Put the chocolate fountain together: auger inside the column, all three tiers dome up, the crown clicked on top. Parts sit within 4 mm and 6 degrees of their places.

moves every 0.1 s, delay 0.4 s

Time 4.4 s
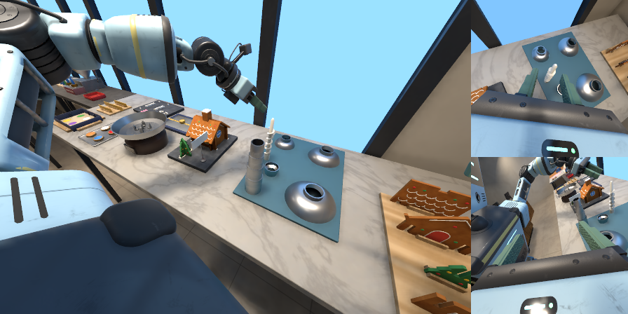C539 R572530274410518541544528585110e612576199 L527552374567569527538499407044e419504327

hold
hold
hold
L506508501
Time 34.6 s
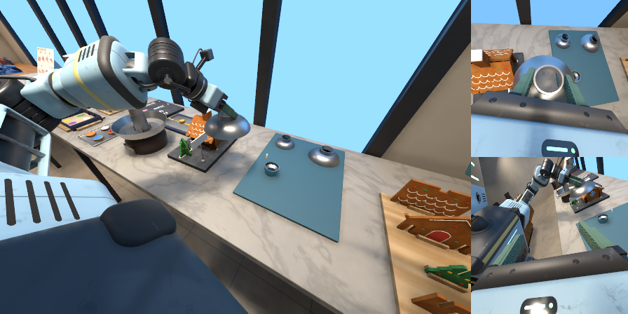C539 R572530274410518541544528585110e612576199 L492548369551569552572499430056e391533322

L448479522501481501500
L448479522500481500500
L448479522500481500500
L447479522500481501500
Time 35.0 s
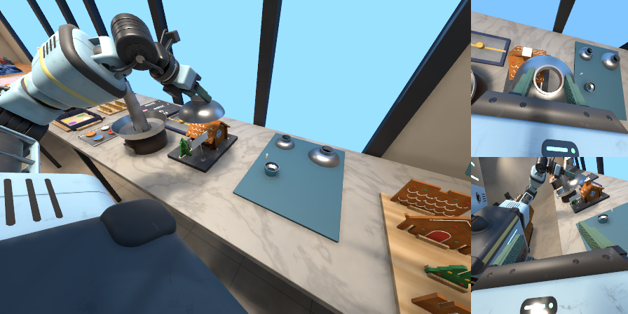C539 R572530274410518541544528585110e612576199 L469540379536569563588499452056e386537318

L447479521501481501500
L447480521501482500500
L446483521500484500500
L446486521500487501500
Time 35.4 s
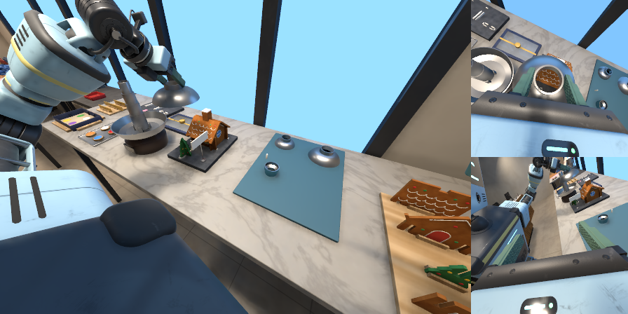C539 R572530274410518541544528585110e612576199 L447531388517569571597499477056e385538316

L447489521501489501500
L449493520501492501500
L453497518501494501500
L463506514
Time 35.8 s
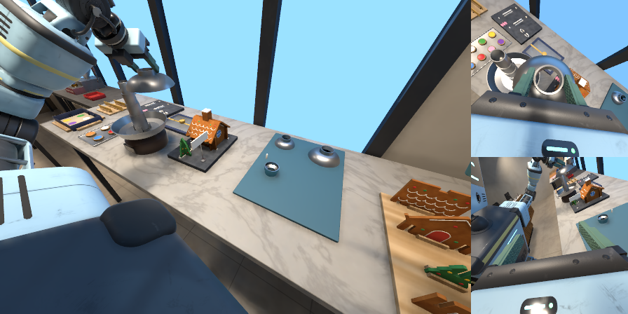C539 R572530274410518541544528585110e612576199 L424524397500569572600499501056e384538316

L475515510
L488519506500500500500
L496518502
L500512500e495506496
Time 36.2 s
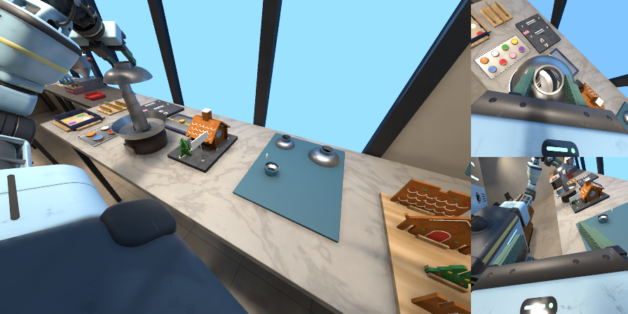C539 R572530274410518541544528585110e612576199 L404522405492569572599499512056e384539316

L500506500e496501497
hold
hold
hold
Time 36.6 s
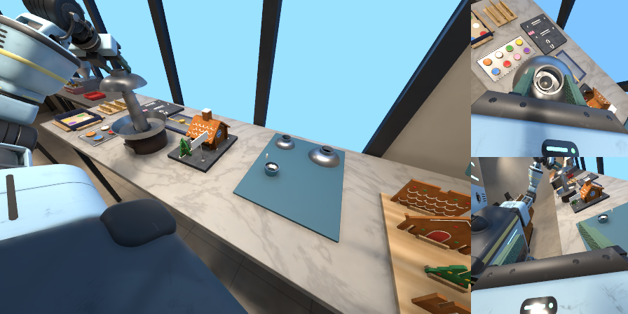C539 R572530274410518541544528585110e612577199 L399531407492569572599499512056e382544314

L500510500
L499521500
L499531500
L499534500500500499500
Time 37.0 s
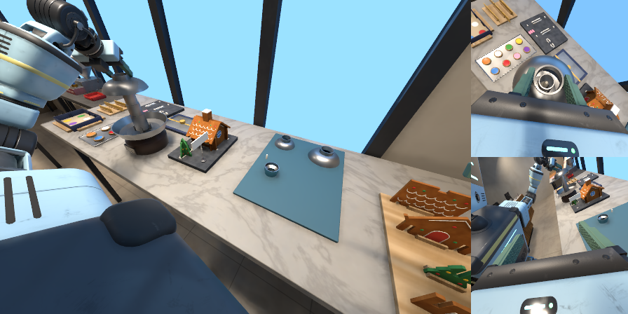C539 R572531274410518541544528585110e612577199 L399532407492569572599499512056e382544313

L499531499
L500523499
L500517500e496506494
L500512500e497503496
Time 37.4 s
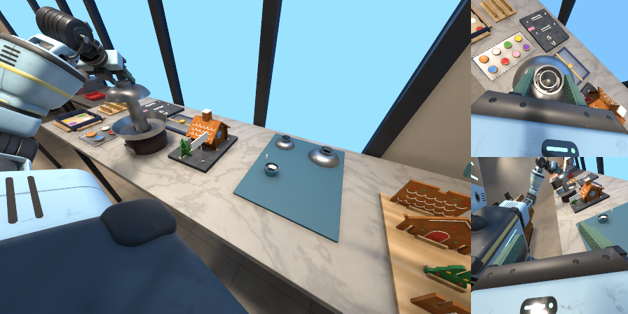C539 R572531274410518541544528585110e612577199 L399542407492569572599499512056e379551310

L500510499e497504495
L500509499
L500513500
L500516500
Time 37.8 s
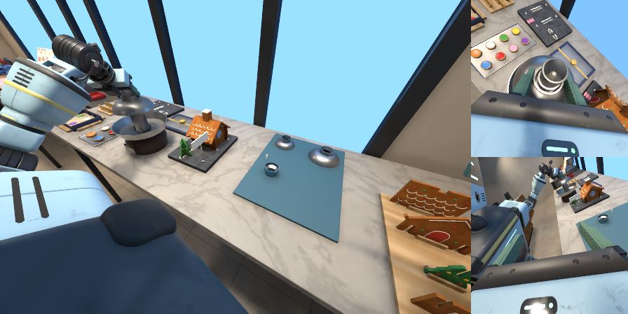C539 R572530274410518541544528585110e612576199 L398551407492569572599499512056e377554307

L500519500
L500519499
L499516499
L499510500
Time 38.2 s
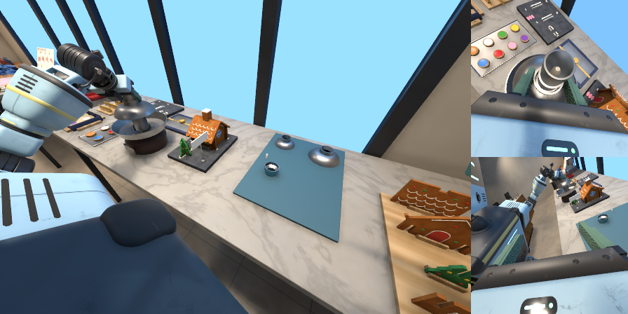C539 R572530274410518541544528585110e612576199 L398556407492569572599499512056e377556305

L500505500
hold
hold
L500500500500500500525
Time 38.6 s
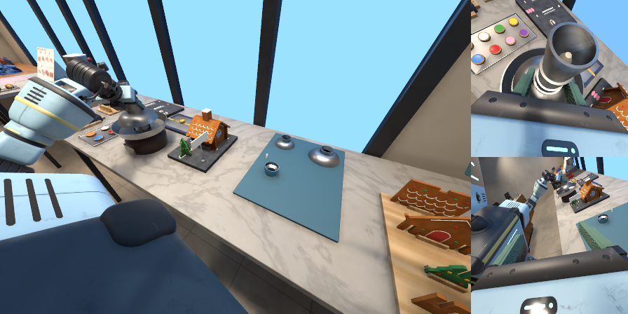C539 R572530274410518541544528585110e612576199 L398563407492569572599499512056e376559303

hold
hold
hold
hold
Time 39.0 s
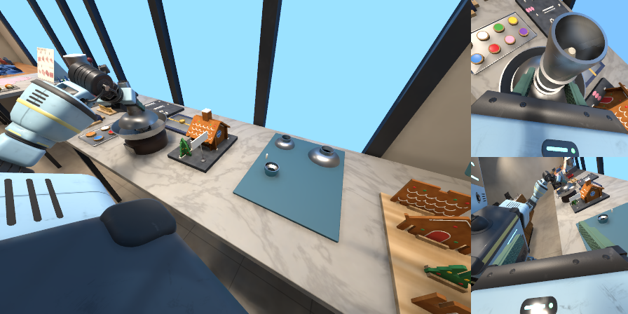C539 R572530274410518541544528585110e612576199 L398564407492569572599499512056e376559303

hold
L500494493
L502487486
L503478477
L506471471
